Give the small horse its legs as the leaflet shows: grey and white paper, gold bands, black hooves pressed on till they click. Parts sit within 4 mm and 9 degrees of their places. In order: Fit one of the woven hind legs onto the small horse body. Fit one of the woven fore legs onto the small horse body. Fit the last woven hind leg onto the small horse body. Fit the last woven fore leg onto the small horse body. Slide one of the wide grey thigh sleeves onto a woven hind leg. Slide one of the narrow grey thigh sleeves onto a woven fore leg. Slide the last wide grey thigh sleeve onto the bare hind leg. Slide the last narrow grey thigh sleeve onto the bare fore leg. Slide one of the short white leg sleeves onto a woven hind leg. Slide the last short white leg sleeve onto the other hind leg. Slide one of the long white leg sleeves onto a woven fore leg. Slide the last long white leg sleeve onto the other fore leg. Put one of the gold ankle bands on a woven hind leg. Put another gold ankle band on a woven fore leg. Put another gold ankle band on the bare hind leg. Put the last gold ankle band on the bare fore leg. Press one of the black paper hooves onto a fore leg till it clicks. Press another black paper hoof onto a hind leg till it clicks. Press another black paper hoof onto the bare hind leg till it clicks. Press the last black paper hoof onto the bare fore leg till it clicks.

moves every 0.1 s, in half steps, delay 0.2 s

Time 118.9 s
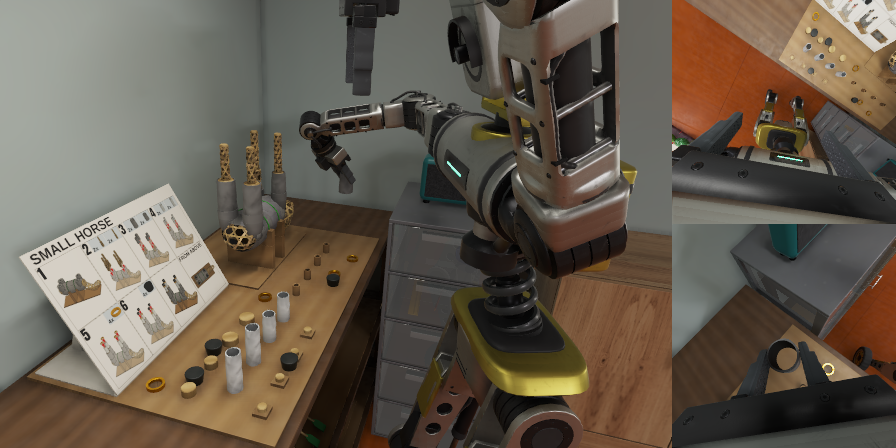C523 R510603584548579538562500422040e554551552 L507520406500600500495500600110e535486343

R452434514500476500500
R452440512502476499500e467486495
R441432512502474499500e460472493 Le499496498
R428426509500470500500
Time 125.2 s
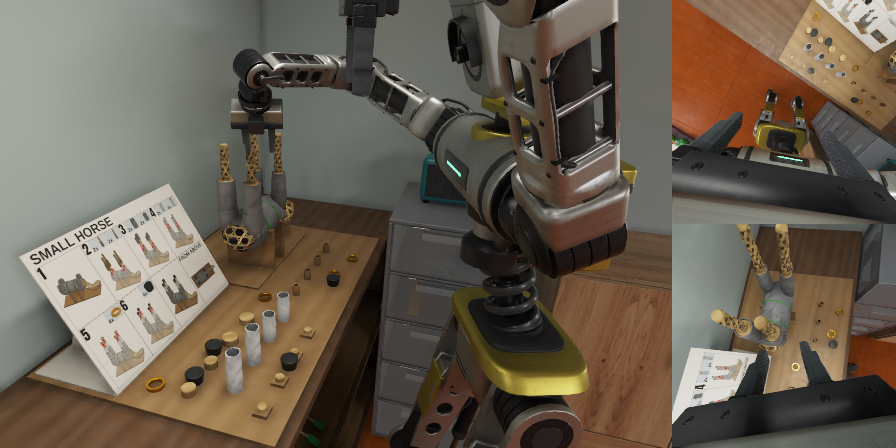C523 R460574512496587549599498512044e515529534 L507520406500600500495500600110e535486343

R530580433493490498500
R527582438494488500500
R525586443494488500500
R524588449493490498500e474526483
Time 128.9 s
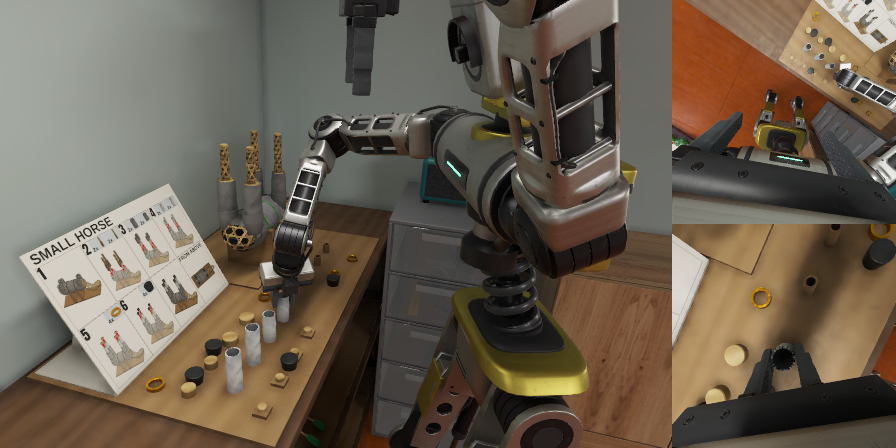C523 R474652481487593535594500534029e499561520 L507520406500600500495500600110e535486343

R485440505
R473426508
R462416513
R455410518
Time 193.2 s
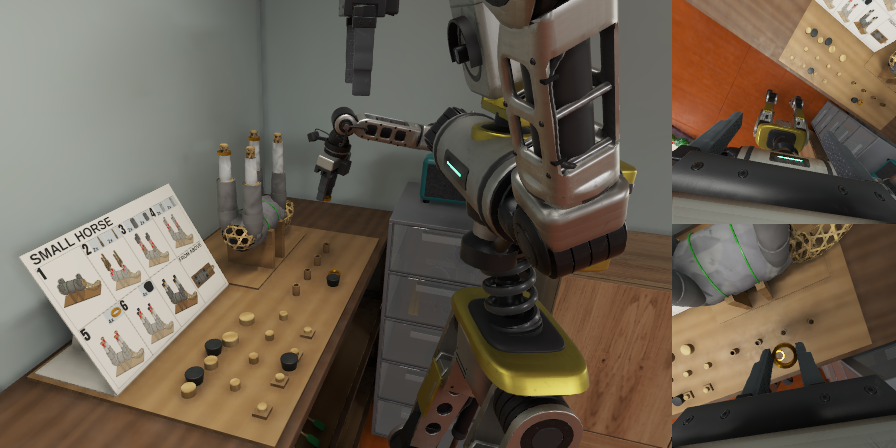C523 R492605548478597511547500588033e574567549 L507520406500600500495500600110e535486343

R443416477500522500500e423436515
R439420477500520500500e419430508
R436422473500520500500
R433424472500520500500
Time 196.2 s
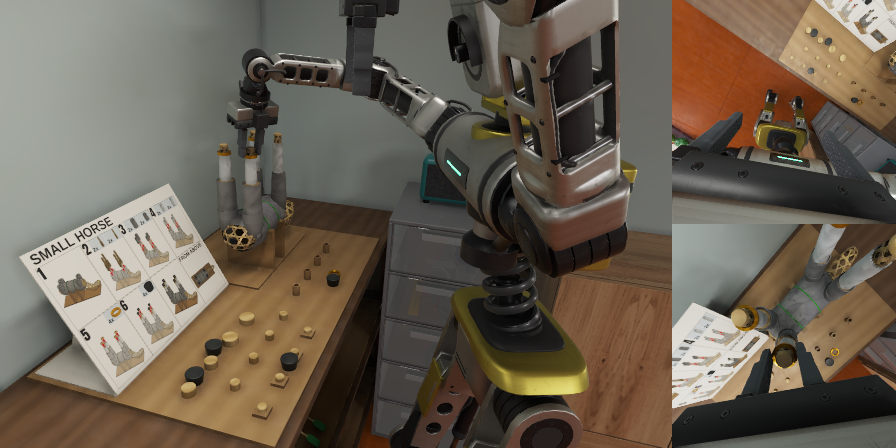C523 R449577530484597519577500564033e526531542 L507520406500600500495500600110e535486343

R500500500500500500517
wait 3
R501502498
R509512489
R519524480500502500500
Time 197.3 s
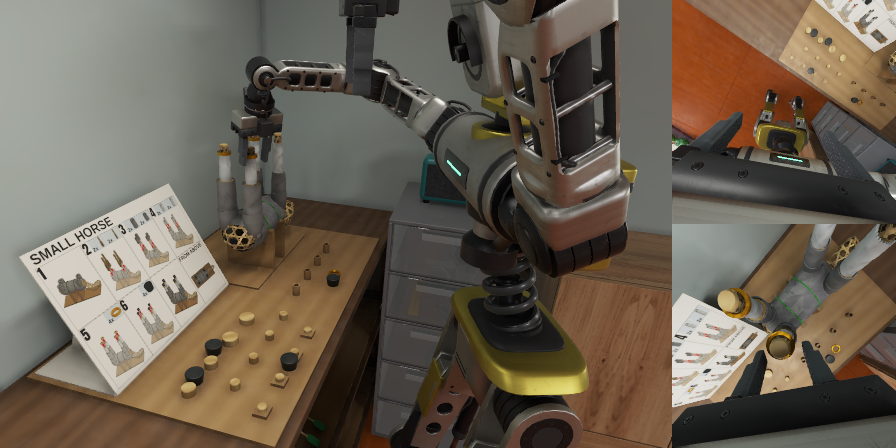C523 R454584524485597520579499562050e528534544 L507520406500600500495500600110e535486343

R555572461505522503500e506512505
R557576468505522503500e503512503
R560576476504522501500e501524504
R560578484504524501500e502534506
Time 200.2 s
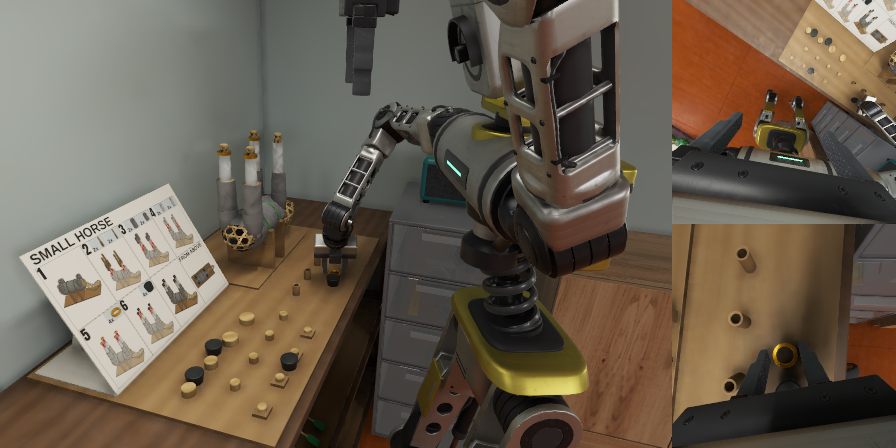C523 R504660534500591540600500500040e539559549 L507520406500600500495500600110e535486343

hold
R500500500500500500497
hold
R500500500500500500497
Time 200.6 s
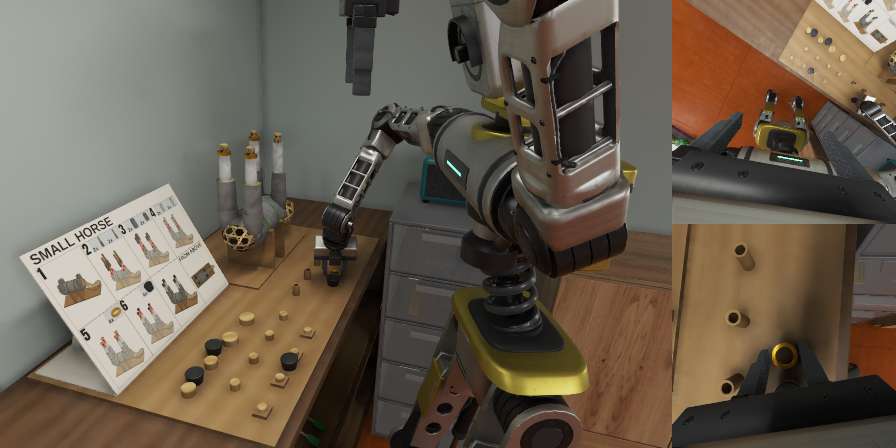C523 R504661534500591540600500500037e538559549 L507520406500600500495500600110e535486343

hold
R500500500500500500497
hold
R500500500500500500497
hold
R500500500500500500497
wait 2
R500480500
R500458500
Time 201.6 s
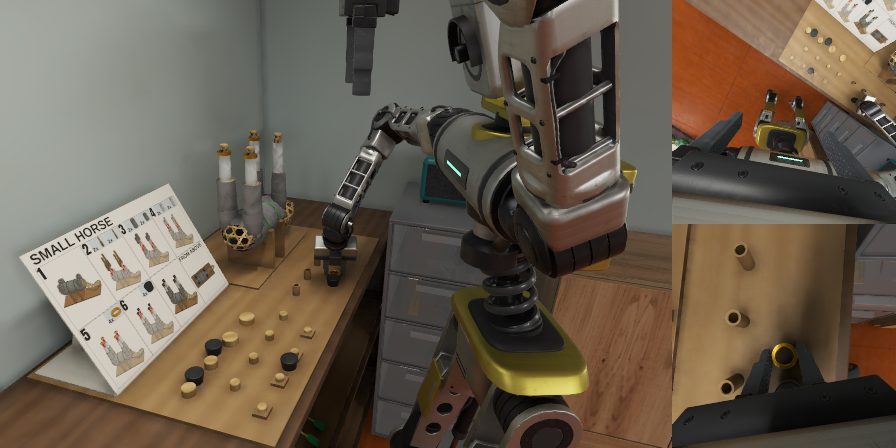C523 R504661534500591540600500500034e538559549 L507520406500600500495500600110e535486343

R497432503
R493414506
R488404510
R484402515
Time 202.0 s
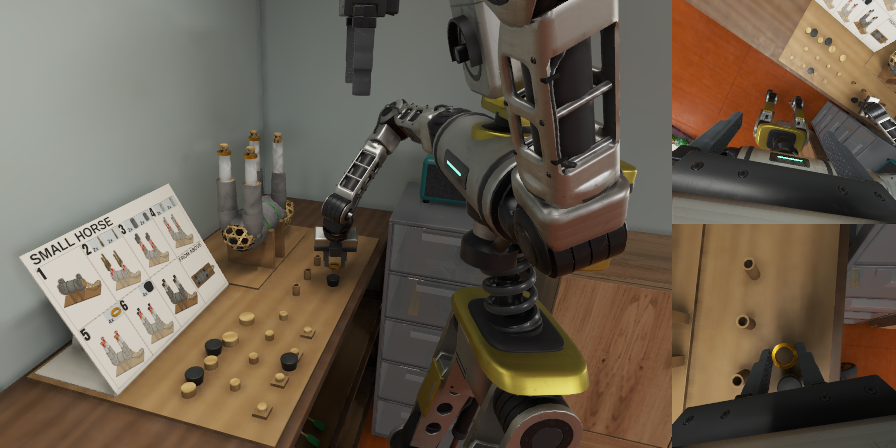C523 R503650535500592540600500500034e547554551 L507520406500600500495500600110e535486343

R480400518
R479400519
R475402520
R471404523
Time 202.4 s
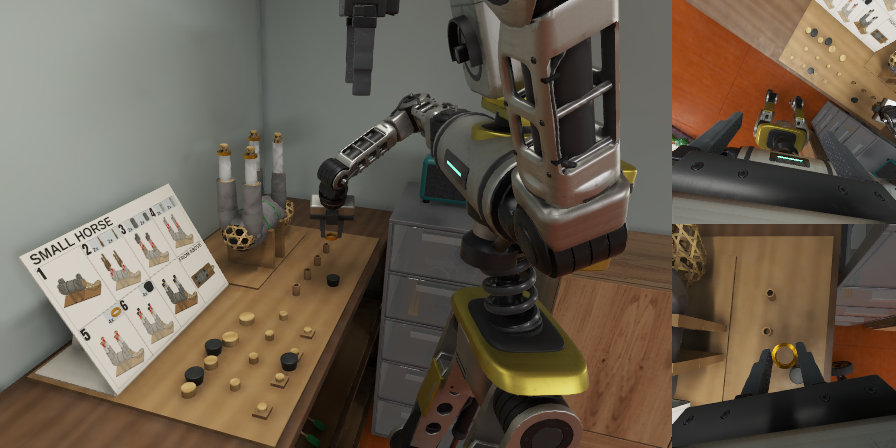C523 R500628538500592540600500501034e557551552 L507520406500600500495500600110e535486343

R470404526
R469404528
R466406531
R462410532
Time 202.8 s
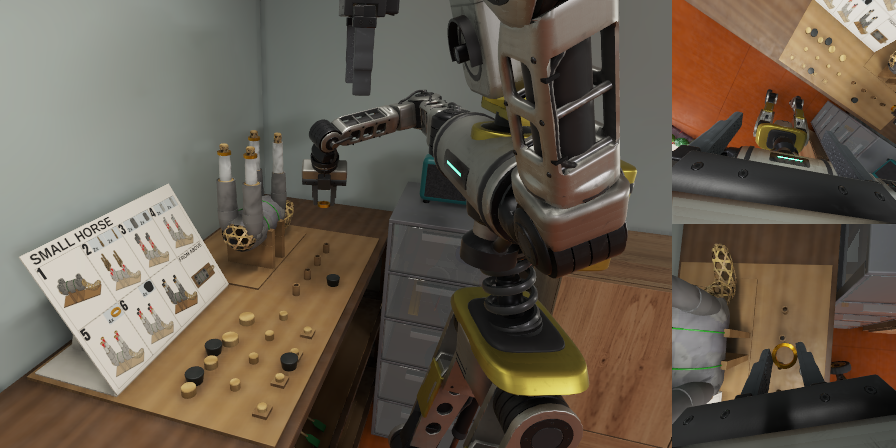C523 R494606543500592540600500501034e558550553 L507520406500600500495500600110e535486343

R458412534
R457414536
R452418542502502501500
R449422545
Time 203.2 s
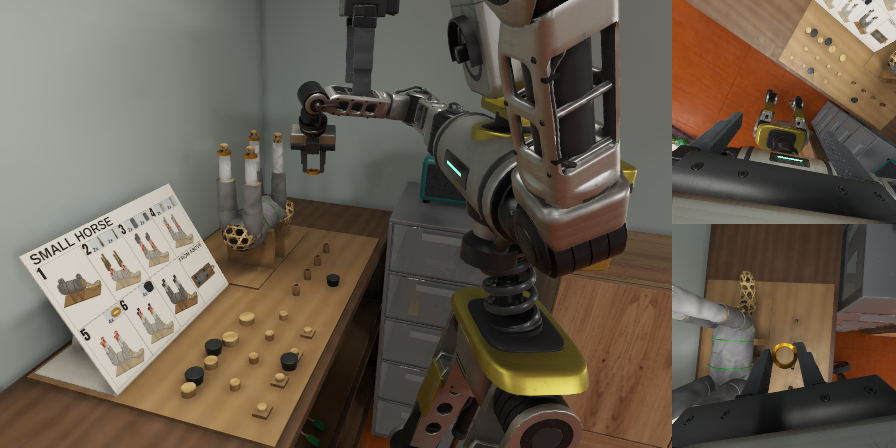C523 R485586550500592540600500501034e551549552 L507520406500600500495500600110e535486343

R443430548
R438440552e440476482
R437460554e442472480
R438480552
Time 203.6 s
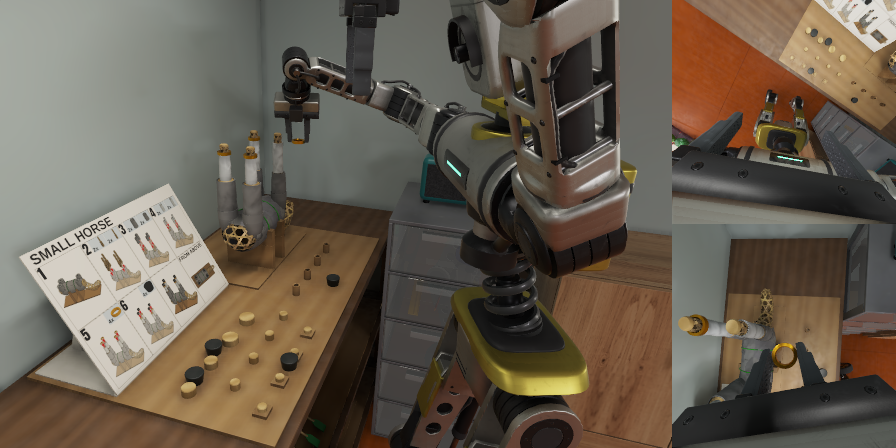C523 R474570560500592540600500500034e538545549 L507520406500600500495500600110e535486343

R453500539
R472512525
R489510512
R497504503
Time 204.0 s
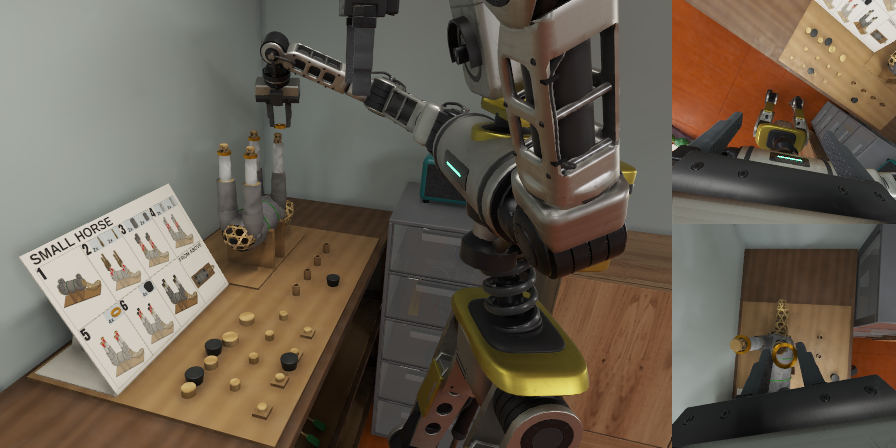C523 R462567570500592540600500500034e530542546 L507520406500600500495500600110e535486343

hold
hold
hold
hold
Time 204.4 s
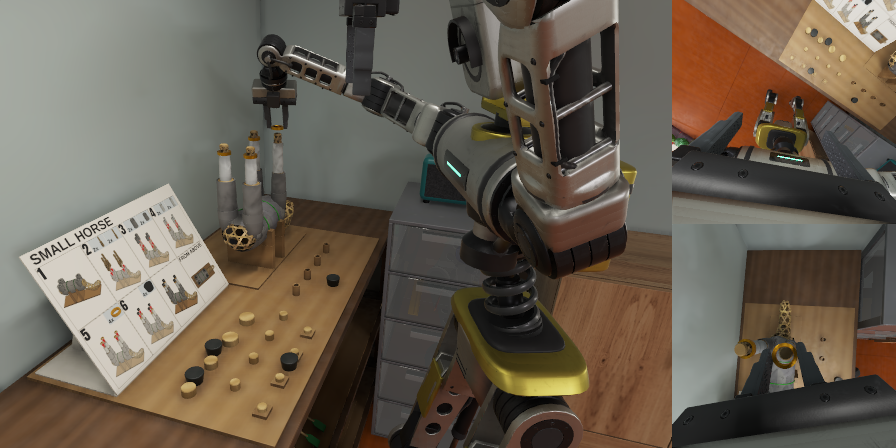C523 R462568571500591541600500500034e529542546 L507520406500600500495500600110e535486343

R500510500
R501520502
R501524502
R500524500
R500524500
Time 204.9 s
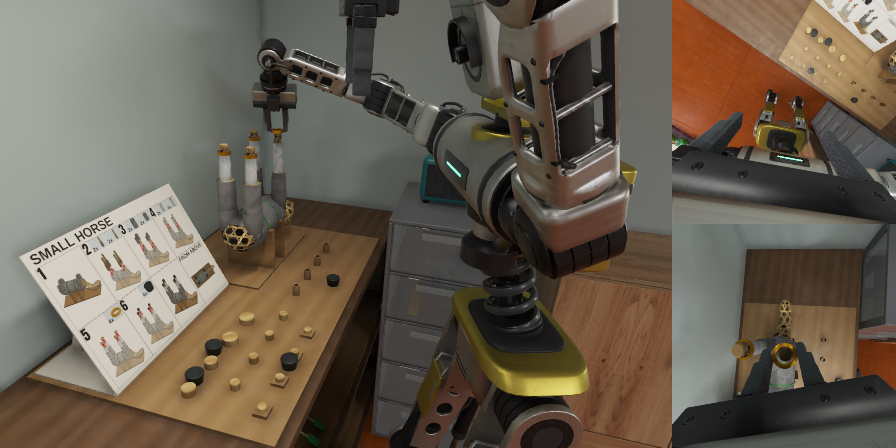C523 R462571571500591541600500500034e530543546 L507520406500600500495500600110e535486343

R500522500
R500518500
R500514500
R500508500
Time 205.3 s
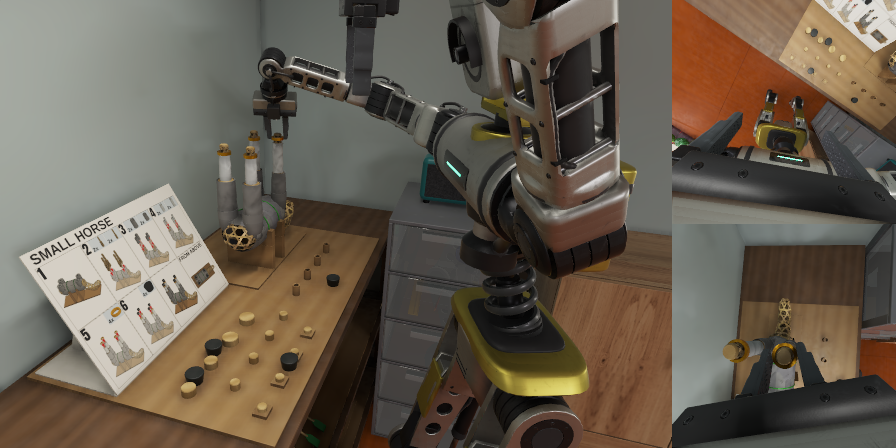C523 R462576571500591541600500500034e531544547 L507520406500600500495500600110e535486343

hold
hold
R500500500499500498516
hold
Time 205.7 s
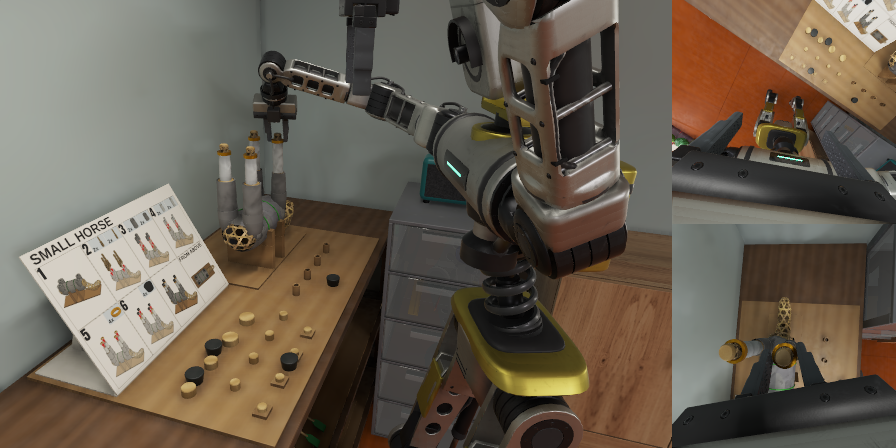C523 R462577571500591541600500500034e532545547 L507520406500600500495500600110e535486343

hold
R500500500
R501500489
R504500472
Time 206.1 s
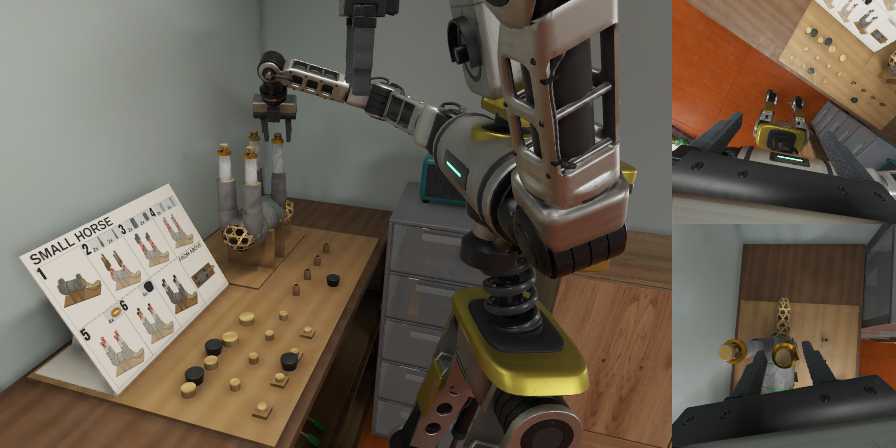C523 R462577571501591541600499500050e531545547 L507520406500600500495500600110e535486343

R514510450
R526532434
R538552430
R543566435
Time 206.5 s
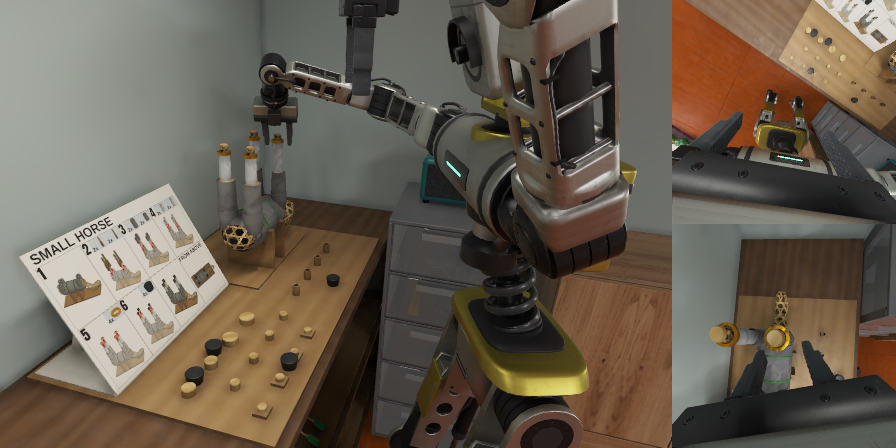C523 R465580561500591541600500500050e534546548 L507520406500600500495500600110e535486343

R547576440500500500500
R548582446502500499500
R548582450504500501500
R548582452506500500500
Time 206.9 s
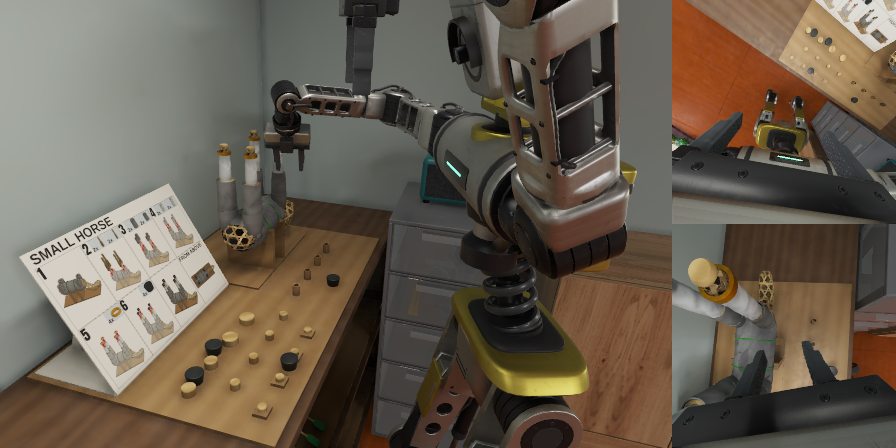C523 R475596548500591542600500500050e542550550 L507520406500600500495500600110e535486343

R549584454506500500500
R547586457506500498500
R548586458506500498500
R546584459506500500500
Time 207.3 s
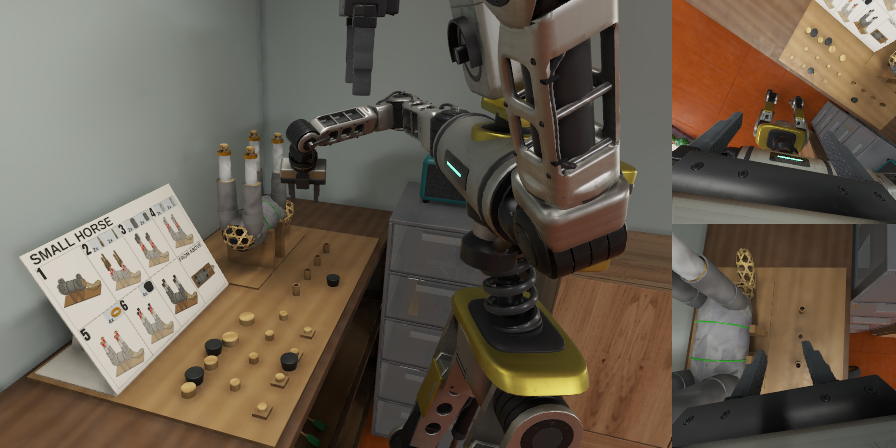C523 R485614538500588547600500500050e544552551 L507520406500600500495500600110e535486343

R547584461506500500500
R547586461506500500500e468518491
R545586463504500501500
R540580467504500501500
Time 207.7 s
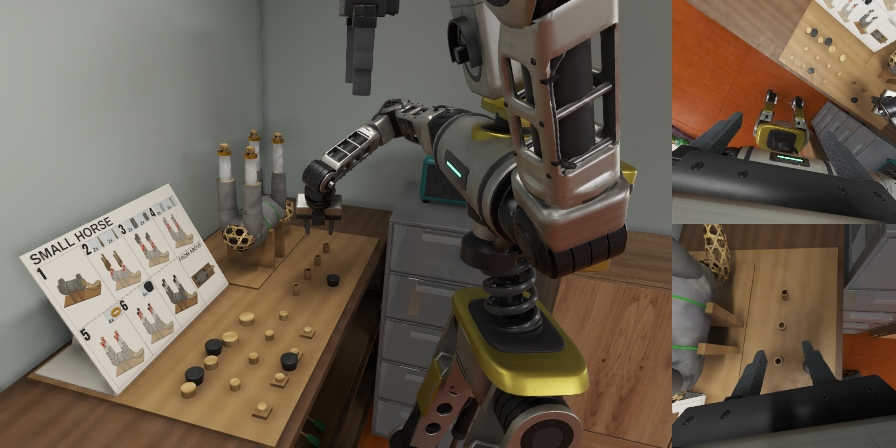C523 R496633529500585552600500500050e539556549 L507520406500600500495500600110e535486343

R536566473504500499500
R522546483
R510526491
R503510497
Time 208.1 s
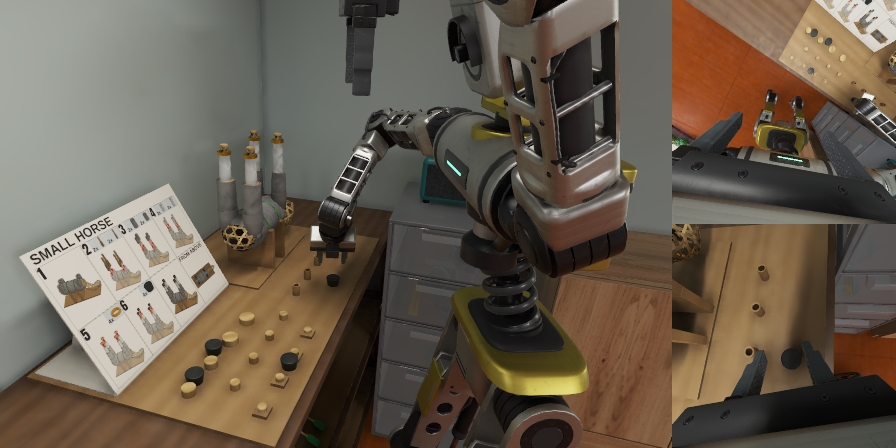C523 R503648523500584554600500500050e533563546 L507520406500600500495500600110e535486343

R502502499
hold
R500500500
hold
hold
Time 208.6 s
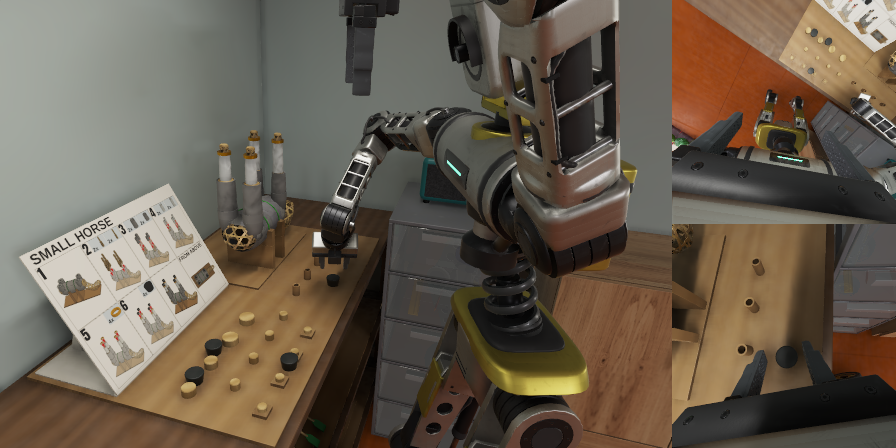C523 R503649523500584554600500500050e532563546 L507520406500600500495500600110e535486343

R500516500500500500497
R498534501
R500540500500500500497
R500536500
R499528498
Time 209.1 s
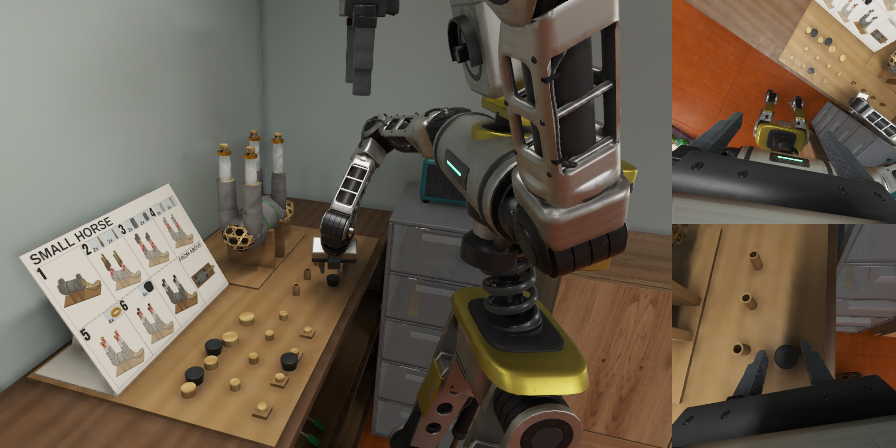C523 R503655523500584554600500500044e530566544 L507520406500600500495500600110e535486343

R500520500
R500512500
hold
R500500500500500500497
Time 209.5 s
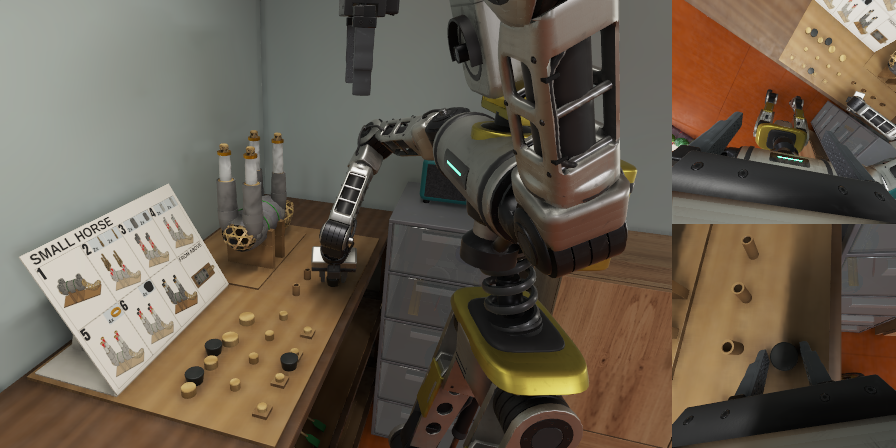C523 R503660523500584554600500500044e529568543 L507520406500600500495500600110e535486343

hold
R500500500500500500497
hold
R500500500500500500497
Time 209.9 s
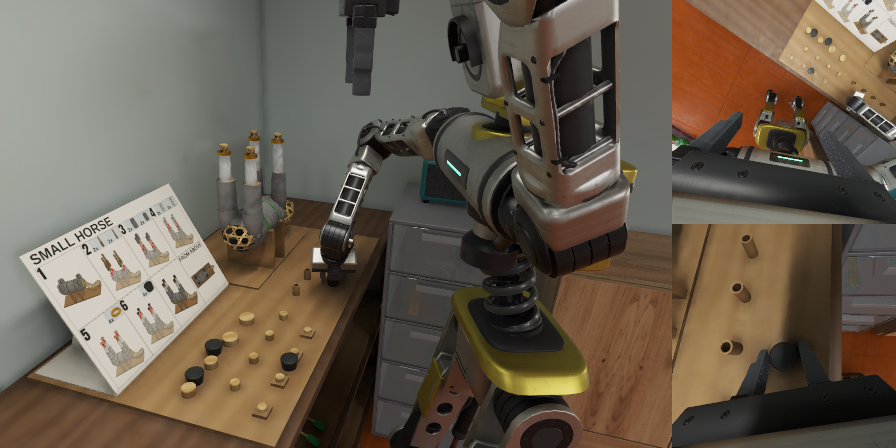C523 R503660523500584554600500500038e529568543 L507520406500600500495500600110e535486343

hold
R500500500500500500497
hold
R500500500500500500497
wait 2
R498480501
R496456501e507474510
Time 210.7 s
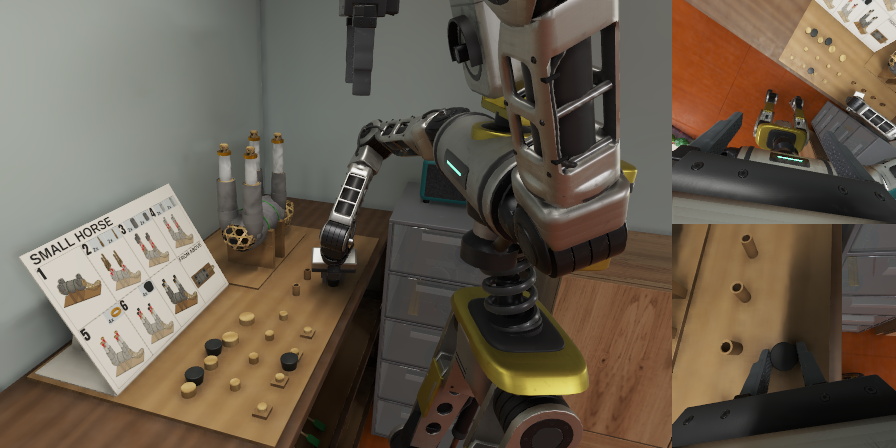C523 R503660523500584554600500500035e529568543 L507520406500600500495500600110e535486343

R490432509500498500500
R484416515
R477404521500498500500
R472400525
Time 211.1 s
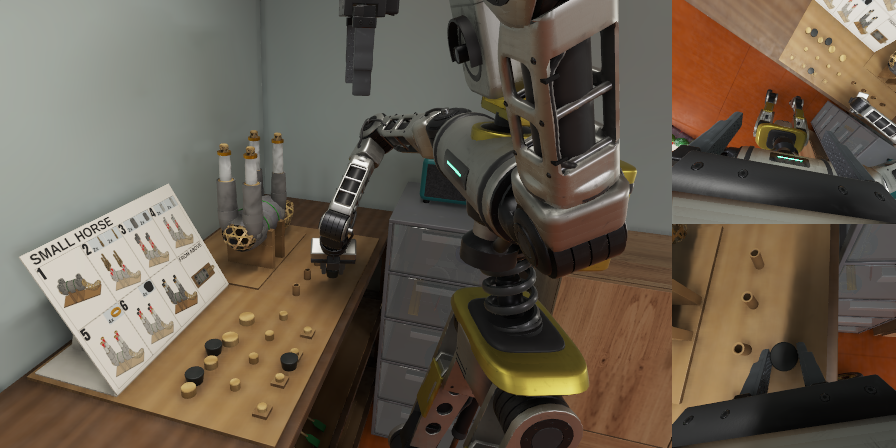C523 R502648524500584554600500501035e533561547 L507520406500600500495500600110e535486343

R471400528502496499500
R467400531502494499500
R466400533
R464402534500496500500
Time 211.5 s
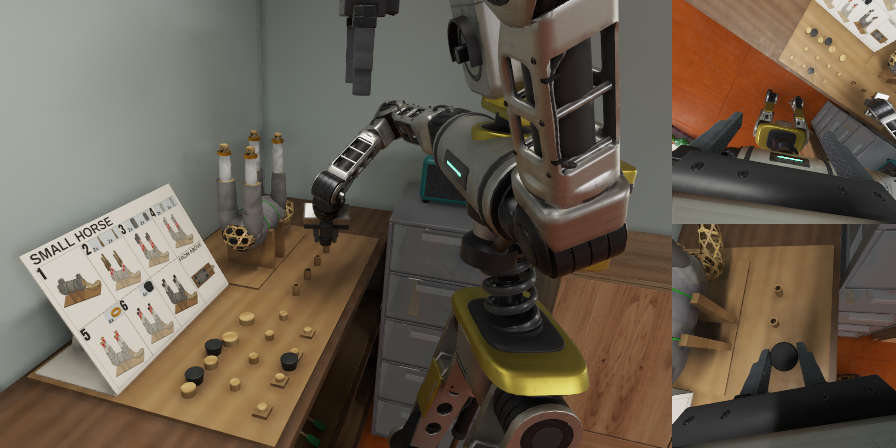C523 R496627529498584554600500503035e542554550 L507520406500600500495500600110e535486343

R462404534500494500500
R458404535502494499500
R457406538502496499500
R456408540500496500500
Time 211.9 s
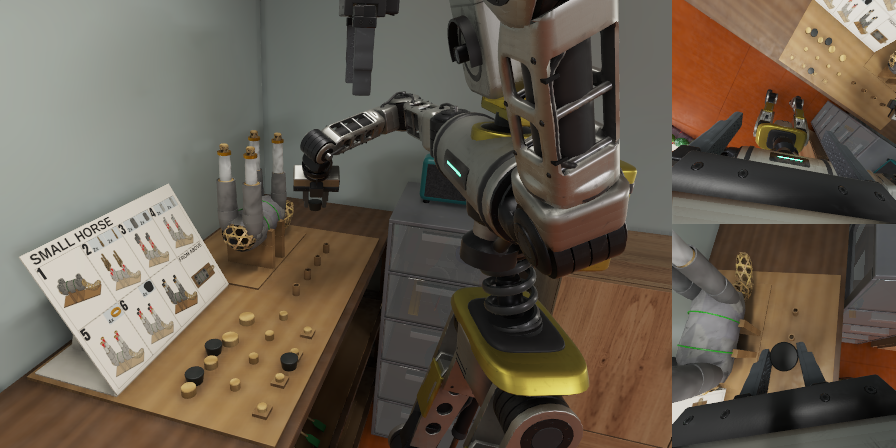C523 R488605537496584554600500507035e546551551 L507520406500600500495500600110e535486343

R453412543500496500500
R451414544502494499500
R447418547502494499500e470482490
R444422550502496501500e463478488
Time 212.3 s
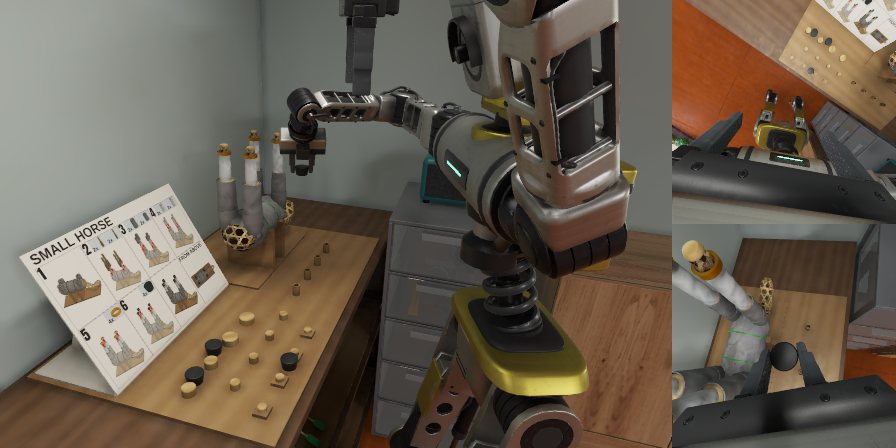C523 R478585546495584553599500511035e542549550 L507520406500600500495500600110e535486343

R439428556502496501500e458478485
R434436559500496500500
R428450566501496502500
R424466567502496501500
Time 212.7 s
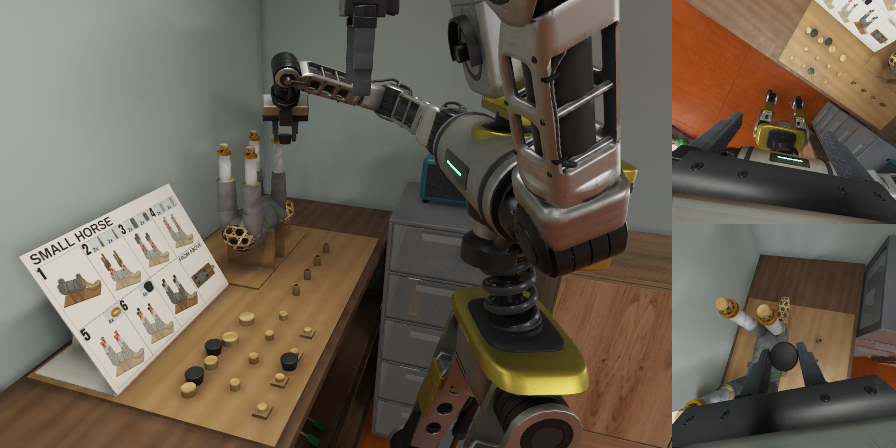C523 R465568557493584553599499514035e533544547 L507520406500600500495500600110e535486343

R426490566502496501500
R432510560502496501500
R453522543
R472524525
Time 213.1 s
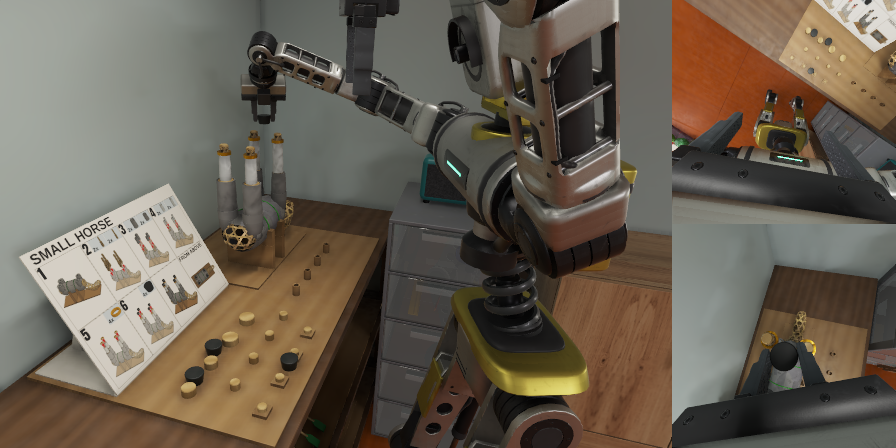C523 R449563571491585553599500517035e521540541 L507520406500600500495500600110e535486343

R489516512
hold
hold
hold
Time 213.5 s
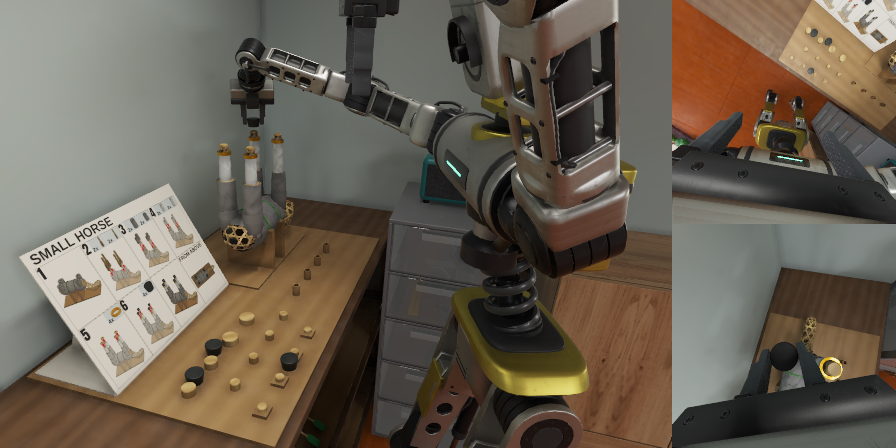C523 R444566576491584553598500517035e518541539 L507520406500600500495500600110e535486343

hold
hold
R500502500
hold
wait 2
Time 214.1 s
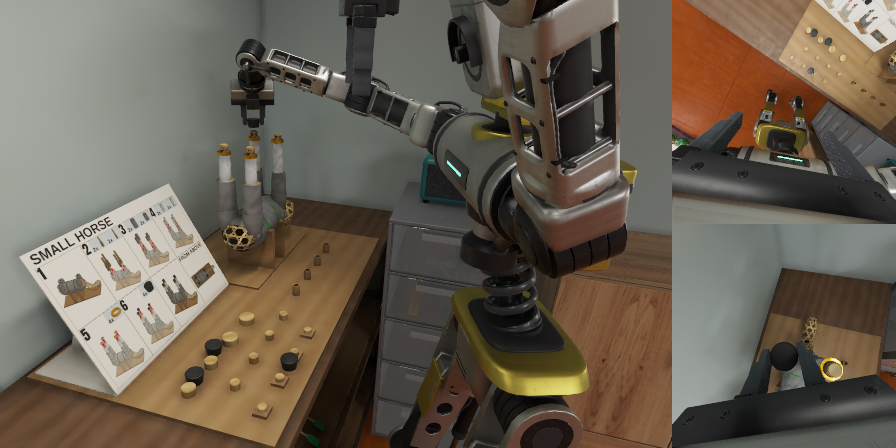C523 R444567576491584554598500517035e518541539 L507520406500600500495500600110e535486343

R500508500
R500518500
R501524502
R500524500
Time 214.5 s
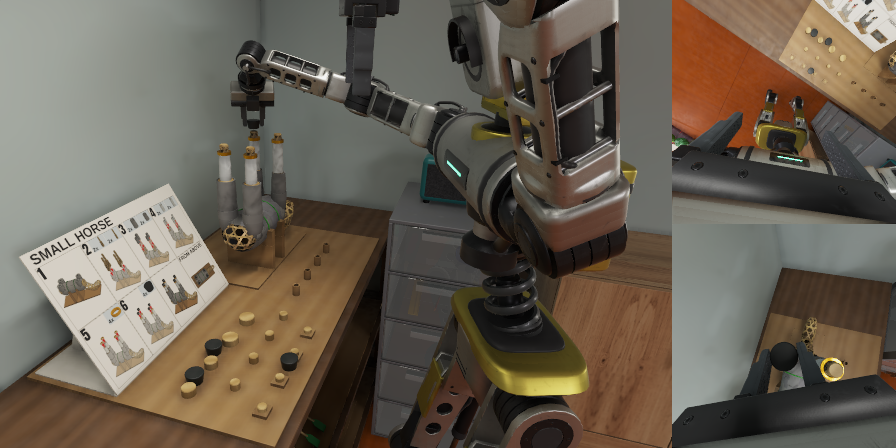C523 R444569576491584554598500517035e519542540 L507520406500600500495500600110e535486343

R500520500
R500516500
R500512500
R500510500
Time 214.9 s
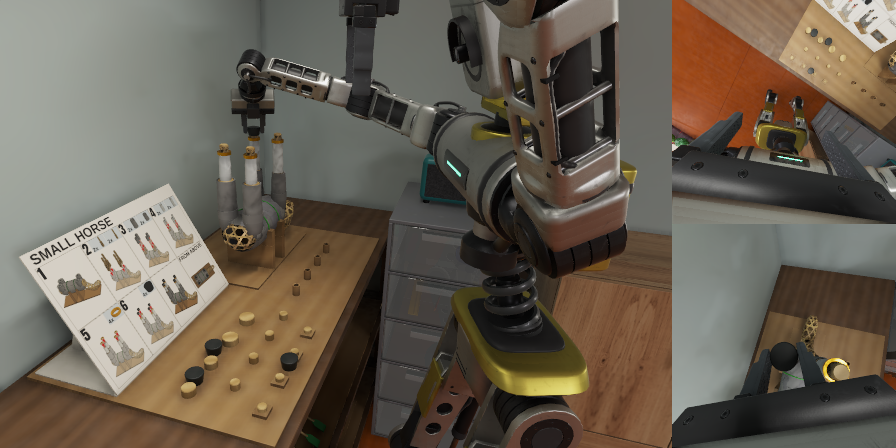C523 R444573576491584554598500517035e519543540 L507520406500600500495500600110e535486343

R500510500
R500512500
hold
hold
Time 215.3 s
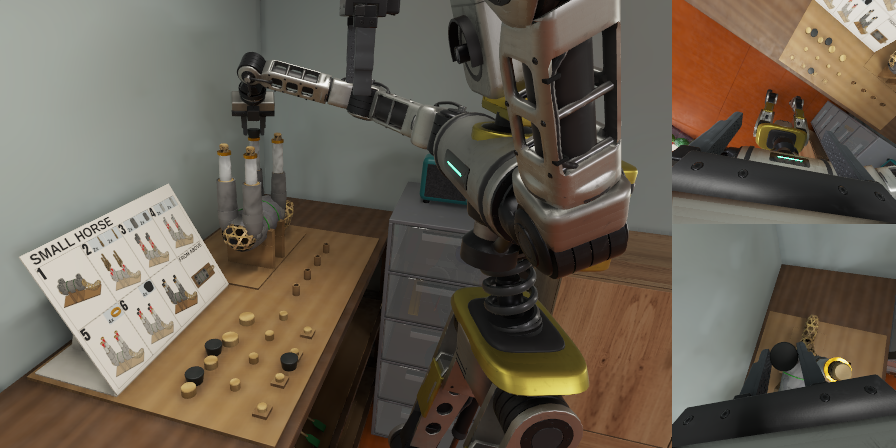C523 R444574576490584554598500517036e520544540 L508520406500600500495500600110e535486343

hold
R501504502498500499516
R501500502
R499498502
R499494498
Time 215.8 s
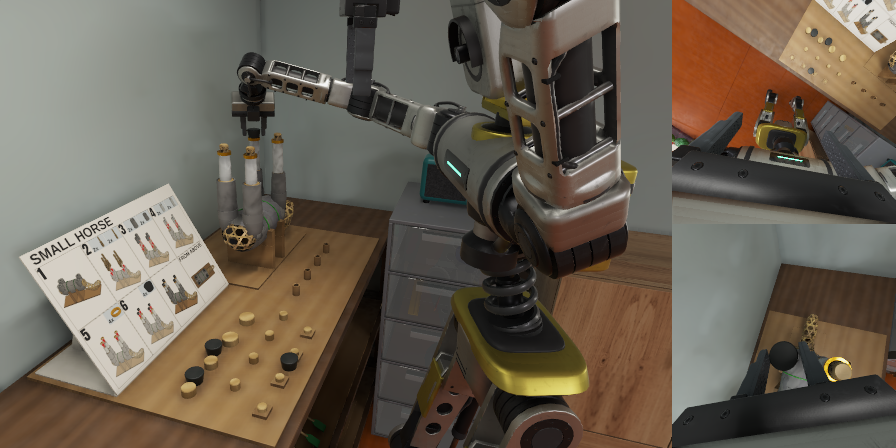C523 R444574576491584553598500517052e520544540 L507520406500600500495500600110e535486343

R506482486
R514472471
R531472451
R547482434498498499500
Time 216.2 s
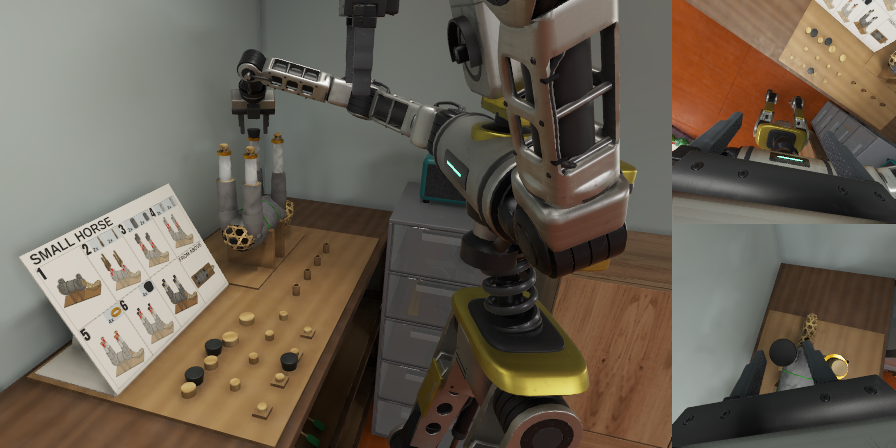C523 R445571573490584553598500518052e521543541 L507520406500600500495500600110e535486343

R558498422495498497500
R565516416493498498500
R565530416493498498500
R562536415493498498500
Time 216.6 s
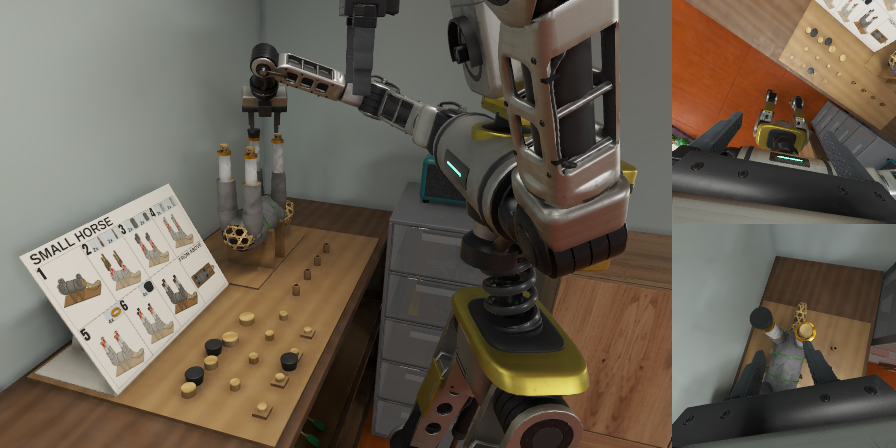C523 R457570557490585551598500519052e530545546 L507520406500600500495500600110e535486343

R558544414493496496500
R554550415493496496500
R549554414491498497500e514504504
R547556413491498497500e502504501
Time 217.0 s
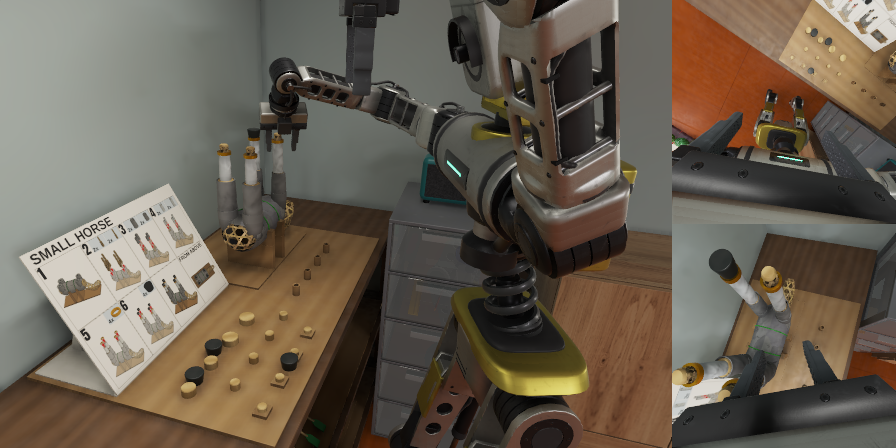C523 R470579538490587547598500522052e536547549 L507520406500600500495500600110e535486343

R543556414491496497500e495504497
R539560413491496497500
R534562411491496497500
R532564411491496497500
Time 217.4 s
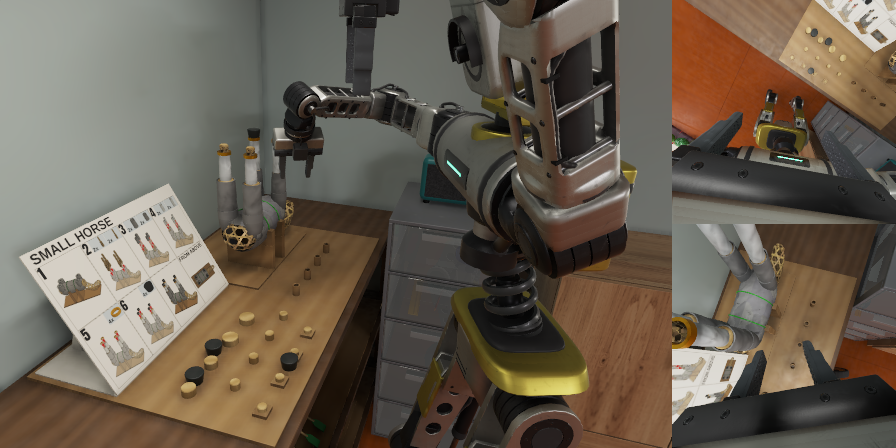C523 R479591520490590542597500524052e535548548 L507520406500600500495500600110e535486343

R528562412491496498500
R524562411491496498500
R519564411493496496500
R515564410493496496500e433524457
